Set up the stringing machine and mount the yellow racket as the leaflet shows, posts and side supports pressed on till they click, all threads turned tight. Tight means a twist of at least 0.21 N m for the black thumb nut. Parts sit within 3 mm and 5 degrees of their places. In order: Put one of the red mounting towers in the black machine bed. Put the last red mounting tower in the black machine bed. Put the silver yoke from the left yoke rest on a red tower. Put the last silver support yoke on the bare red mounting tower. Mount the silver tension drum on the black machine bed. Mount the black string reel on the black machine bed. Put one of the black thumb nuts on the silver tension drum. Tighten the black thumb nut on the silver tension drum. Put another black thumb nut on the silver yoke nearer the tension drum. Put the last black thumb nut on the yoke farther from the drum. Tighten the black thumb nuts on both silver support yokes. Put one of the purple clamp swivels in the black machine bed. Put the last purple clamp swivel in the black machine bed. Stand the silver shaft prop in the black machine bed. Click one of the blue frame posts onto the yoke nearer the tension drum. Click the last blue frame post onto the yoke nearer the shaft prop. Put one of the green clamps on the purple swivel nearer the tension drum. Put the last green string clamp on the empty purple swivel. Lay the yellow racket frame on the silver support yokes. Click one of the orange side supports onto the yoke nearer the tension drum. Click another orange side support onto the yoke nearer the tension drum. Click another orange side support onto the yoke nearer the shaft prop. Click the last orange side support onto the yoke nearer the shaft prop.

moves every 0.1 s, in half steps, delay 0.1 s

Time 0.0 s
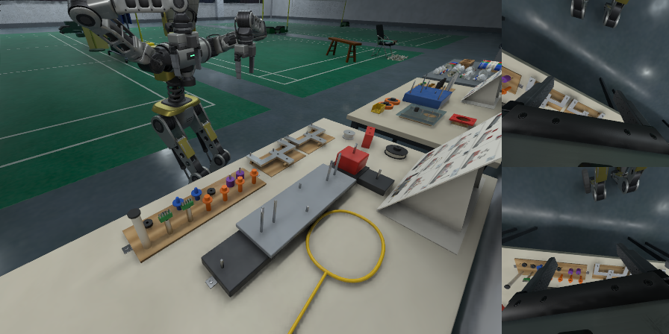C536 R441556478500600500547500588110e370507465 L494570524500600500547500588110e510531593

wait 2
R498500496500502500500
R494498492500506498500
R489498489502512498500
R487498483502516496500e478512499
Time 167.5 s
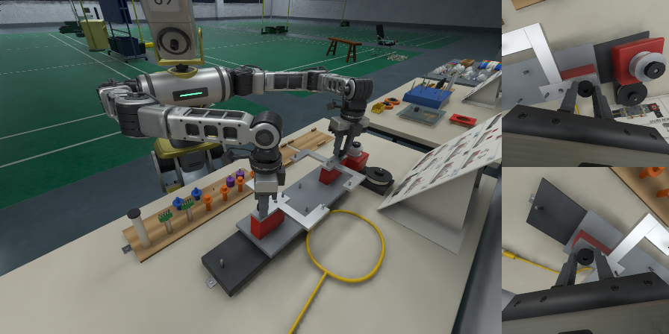C536 R508607348500600500500500600040e438554367 L578606413500600500596500527027e567565483

hold
R500498500500478498500
R500500500500438500500 L500502500
R500502500500410500500 L500502500500476500500
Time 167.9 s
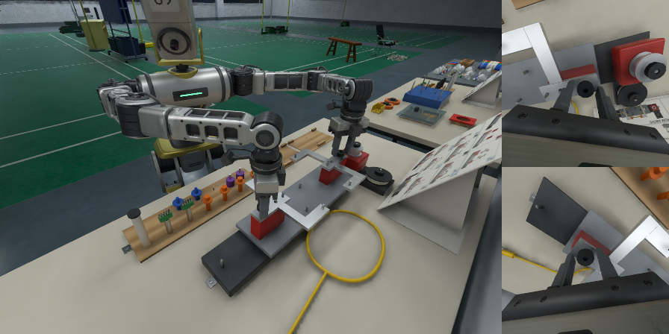C536 R508607348500600500493500600040e438554367 L578607413500600500596500527040e567565483

R500500500500400500500 L500502500500432500500
R500500498500400500500 L500500500500402500500
R500500500500400500500e500502500 L500500500500394500500e500494500
R500500502500400500500 L500500500500394500500
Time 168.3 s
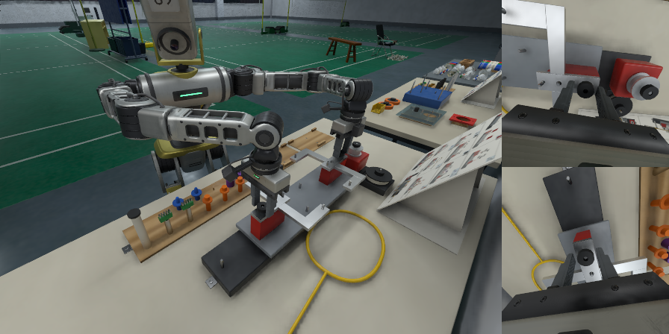C536 R508607348500600500428500570040e438555367 L578607413500600500575500566040e567565483

R500500500500400500500 L500500500500394500500
R500500500500400500500 L500500500500394500500
R500500500500400500500 L500500500500392500500
R500500500500400500500 L500500500500392500500
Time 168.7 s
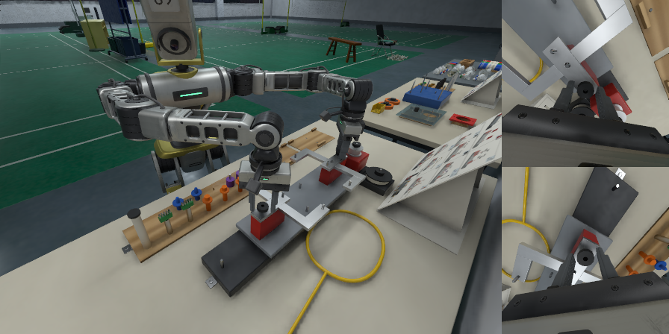C536 R508607348500600500400500490040e438556367 L578607413500600500492500600040e567565483

R500500500500400500500 L500500500500394500500
R500500500500400498500 L500500500500394500500
R500500500500400498500e496504496 L500500500500394500500e500494500
R500500500500400500500 L500500500500394500500
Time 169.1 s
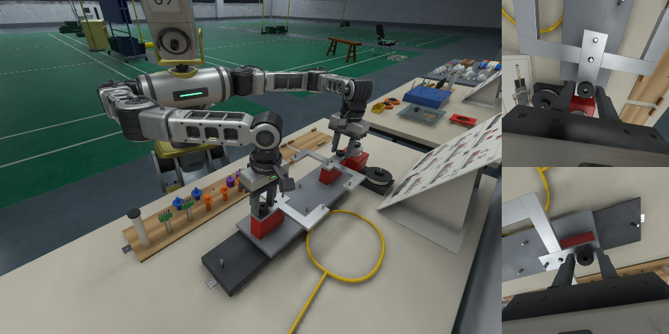C536 R508607348500600500428500430040e438556367 L578607413500600500429500570040e567565483

R500500500500400500500 L500500500500392500500
R500500500500400500500 L500502500500392500500
R500500498500400500500 L500500500500394500500
R500500500500400500500 L500500500500394500500
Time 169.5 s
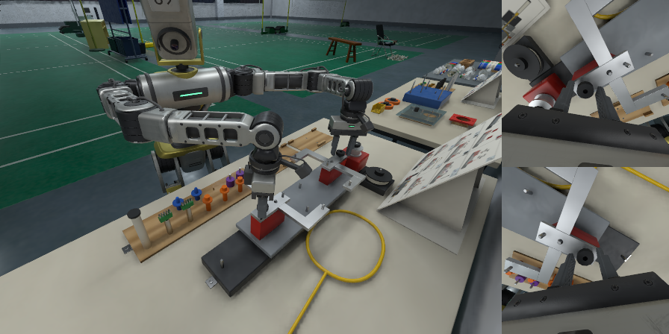C536 R508607348500600500507500400040e438557367 L578607413500600500401500485040e567565483

R500500502500400500500 L500500500500392500500
R500500500500400500500e500502500 L500500500500392500500e500494500
R500500500500400500500 L500500500500394500500
R500500500500400500500 L500500500500394500500
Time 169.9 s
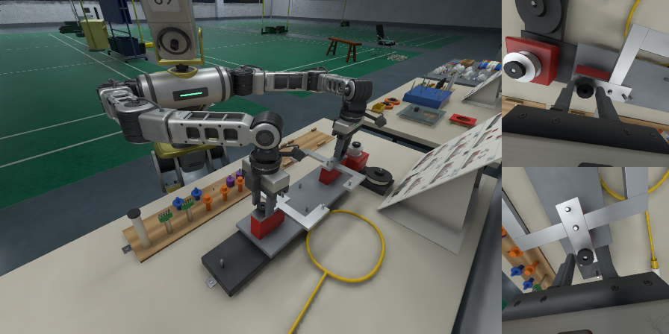C536 R508607348500600500575500433040e438557367 L578607413500600500444500417040e567564483

R500500500500400500500 L500500500500394500500
R500500500500424500500 L500500500500394500500
R500500500500464500500 L500500500500394500500
L500500500502418500500
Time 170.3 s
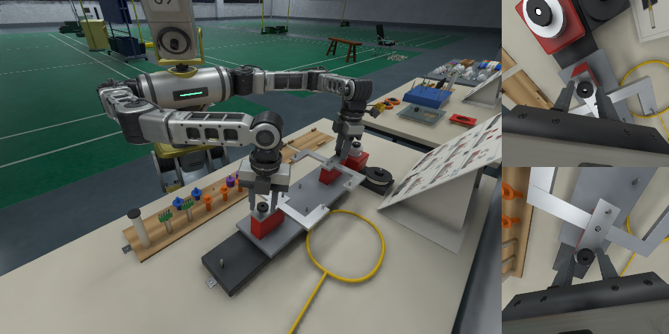C536 R508607348500600500599500490040e438557367 L578607413500600500522500402040e567565483

L500500500502460500500
L500500500500490500500
hold
hold
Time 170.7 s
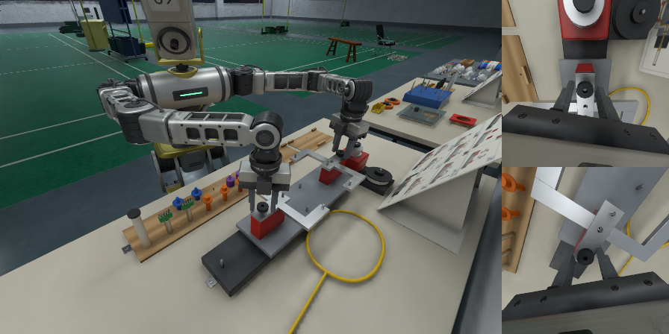C536 R508607348500600500600500491040e438557367 L578607413500600500548500412040e567565483

R500500500500500500479 L500500500500500500479
hold
hold
hold
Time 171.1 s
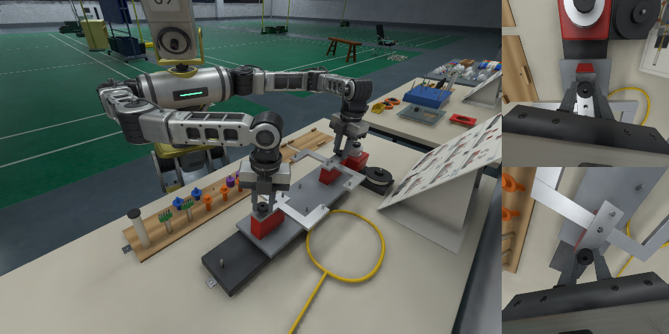C536 R508607348500600500600500491027e438557367 L578607413500600500548500412029e567565483

R500500500500522500500 L500500500500526500500
R500500500500564500500 L500500500500568500500
R500500500500592500500e500502500 L500500500500598500500e500494500
R500500500500600500500 L500500500500606500500
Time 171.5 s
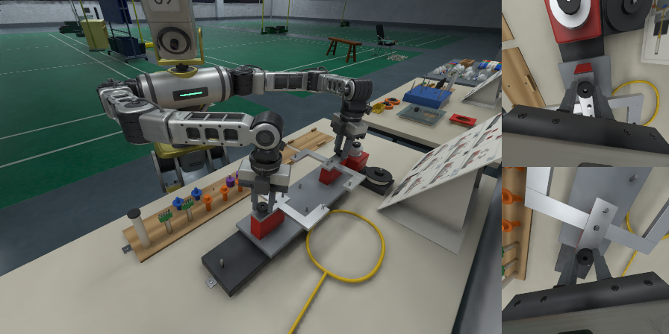C536 R508607348500600500595500469027e438557367 L578607413500600500525500403029e567565483

R500500500500600500500 L500500500500606500500
R500500500500600500500 L500500500500606500500
R500500500500600500500 L500500500500608500500
R500500500500600500500 L500500498500608500500
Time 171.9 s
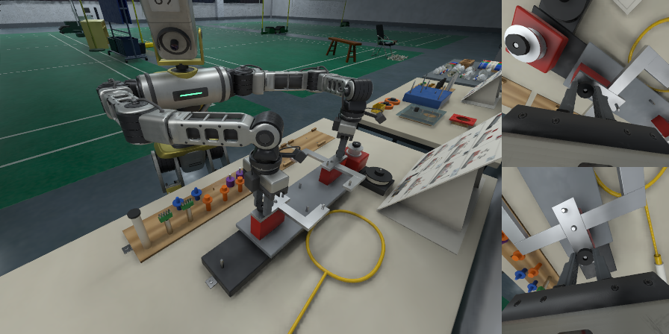C536 R508607348500600500547500412027e438557367 L578607413500600500447500415029e567564483

R500500500500600500500 L500500498500606500500
R500500500500602500500 L500500500500606500500
R500500500500602500500 L500500500500608500500e500496502
R500500500500600500500 L500500500500608502500
